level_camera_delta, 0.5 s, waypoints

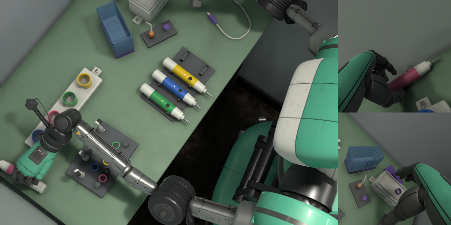R 30 1100 615, 0 100 0, -91 0 42, 96, tips 15 -12 123, 21 106 124, 4 106 125, -13 107 122, -28 104 102. L -373 1276 166, -34 90 -25, 54 41 73, 22, tips 15 -21 124, 16 -73 125, 6 -43 74, -10 -40 66, -21 -39 59. Base. Camera 1309, 1 97 26, 100 -2 0

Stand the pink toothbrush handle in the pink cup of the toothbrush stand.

R500500500 L491501503508494512501t500501500i500500500m500500500r500500500l500500500 B500500500
